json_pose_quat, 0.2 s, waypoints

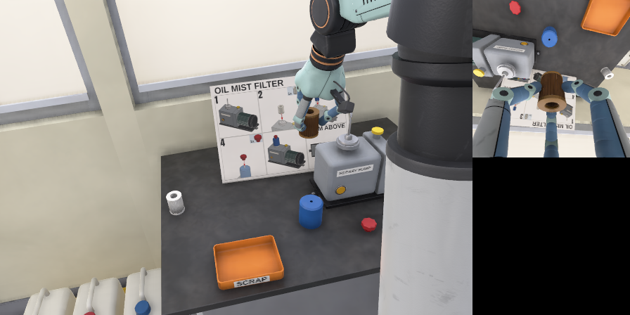R 456 29 1048, 32 1 -95, 42 89 15, 38, tips 0 -26 146, 24 14 146, -24 14 146. Base. Camera -129 333 1408, 80 -18 -57, -28 -96 -8
{"arm": {"position": [0.456, 0.029, 1.048], "rotation": [0.159, 0.226, 0.960, 0.041], "gripper": 0.038, "thumb": [0.000, -0.026, 0.146], "index": [0.024, 0.014, 0.146], "middle": [-0.024, 0.014, 0.146]}, "base": [0.000, 0.000, 0.000]}

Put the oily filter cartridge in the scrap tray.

{"arm": {"position": [0.435, 0.077, 1.034], "rotation": [0.153, 0.181, 0.970, 0.053], "gripper": 0.023, "thumb": [0.000, -0.016, 0.143], "index": [0.011, 0.006, 0.141], "middle": [-0.012, 0.007, 0.141]}}
